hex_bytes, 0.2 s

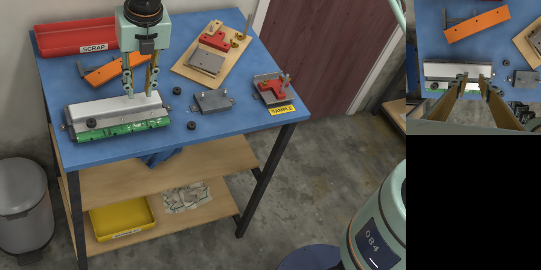R -36 888 881, 1 100 0, 96 -1 28, 36. Camera 1869, 12 76 63, 99 -15 0

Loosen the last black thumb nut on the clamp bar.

74268D807807801B8CCC0
